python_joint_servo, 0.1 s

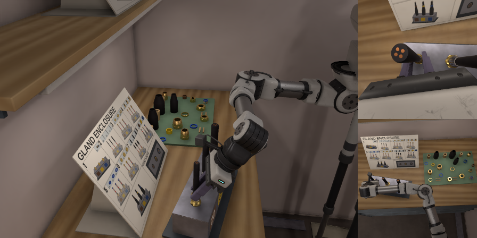R joints -14 99 -88 85 -117 92 88, 680 502 123, 56 10 -82, 17 -98 0, 24. Torso joints 627. Base. Camera 563 1127 708, 22 -84 -49, -97 -24 -1
arm.servo_j([-0.242, 1.720, -1.531, 1.484, -2.036, 1.606, 1.530])
arm.gripper.move(0.024)
torso.move(0.627)
base.move(0.000, 0.000, 0.000)

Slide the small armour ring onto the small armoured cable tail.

arm.servo_j([-0.240, 1.710, -1.538, 1.490, -2.044, 1.599, 1.538])
arm.gripper.move(0.000)
